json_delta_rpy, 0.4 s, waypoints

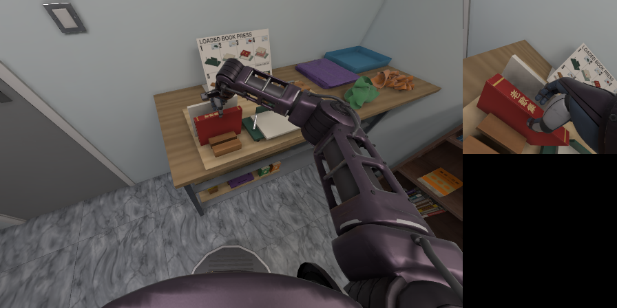R 617 38 157, 0 0 -100, 93 38 0, 35, tips 13 16 104, 20 63 105, 6 63 105, -9 33 55, -18 32 50. Base. Camera 126 -3 529, 61 -1 -80, -2 -100 0

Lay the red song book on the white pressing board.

{"arm": {"position": {"x": -0.8, "y": -0.2, "z": -26.7}, "grip": 0.28, "thumb": {"thumb_x": 0.1, "thumb_y": 6.0, "thumb_z": 0.0}, "index": {"index_x": 0.0, "index_y": -6.4, "index_z": 0.0}, "middle": {"middle_x": 0.0, "middle_y": -8.2, "middle_z": 0.0}, "ring": {"ring_x": -0.1, "ring_y": -0.1, "ring_z": 0.0}, "little": {"little_x": 0.7, "little_y": -0.1, "little_z": -0.9}}}
